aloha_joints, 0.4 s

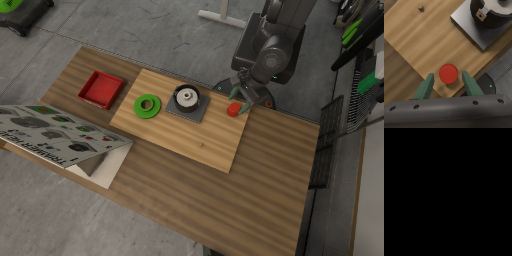R joints -1 30 135 -83 12 122, 391 -48 71, 23 -20 -95, -65 -76 0, 58. Torso joints 510. Camera 736 -64 676, -31 -16 -94, -37 93 -3
[-0.016, 0.524, 2.357, -1.440, 0.205, 2.130, 0.52, 0.510]

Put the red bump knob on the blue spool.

[0.026, 0.548, 2.358, -1.599, 0.193, 2.251, 0.52, 0.510]
